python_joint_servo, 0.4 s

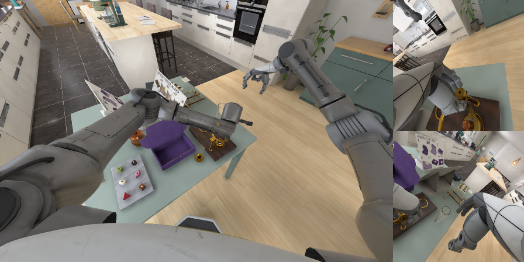R joints 62 40 -33 76 77 -77 -20, 783 -198 335, 0 0 -100, 55 84 0, 74, tips 11 6 134, 25 96 136, 7 96 135, -11 43 72. L joints 73 18 -91 90 34 -69 93, 656 -110 154, -1 -1 -100, -99 15 1, 36, tips 14 -25 134, 26 -77 135, 6 -77 135, -10 -43 68. Torso joints 824. Base. Camera 133 11 737, 62 9 -78, 14 -99 0
right.servo_j([1.084, 0.697, -0.578, 1.333, 1.349, -1.349, -0.357])
right.gripper.move(0.074)
right.move_thumb(0.011, 0.006, 0.134)
right.move_index(0.025, 0.096, 0.136)
right.move_middle(0.007, 0.096, 0.135)
right.move_ring(-0.011, 0.043, 0.072)
left.servo_j([1.277, 0.321, -1.581, 1.563, 0.601, -1.206, 1.632])
left.gripper.move(0.036)
left.move_thumb(0.014, -0.025, 0.134)
left.move_index(0.026, -0.077, 0.135)
left.move_middle(0.006, -0.077, 0.135)
left.move_ring(-0.010, -0.043, 0.068)
torso.move(0.824)
base.move(0.000, 0.000, 0.000)

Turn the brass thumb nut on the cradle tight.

left.servo_j([1.258, 0.065, -1.456, 1.278, 0.710, -1.728, 2.174])
left.gripper.move(0.030)
left.move_thumb(0.015, -0.029, 0.134)
left.move_index(0.025, -0.073, 0.135)
left.move_middle(0.007, -0.074, 0.135)
left.move_ring(-0.010, -0.043, 0.070)
